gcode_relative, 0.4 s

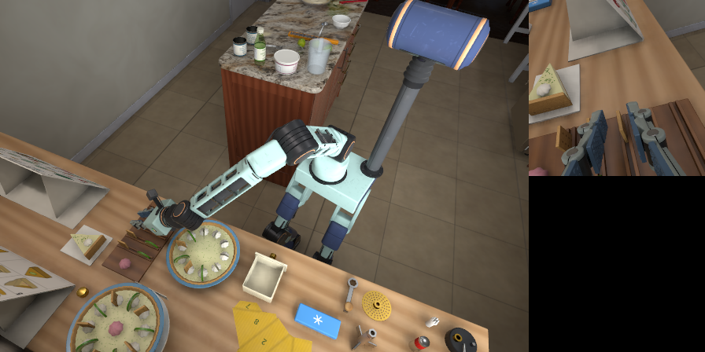R 623 -391 83, 19 -77 -61, -97 -23 -1, 28. Base. Camera 806 234 979, -51 -35 -78, -60 80 3

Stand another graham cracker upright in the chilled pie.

G91 G1 X1.4 Y-4.9 Z-19.9 A-0.2 B0.4 C0.0 S12.5
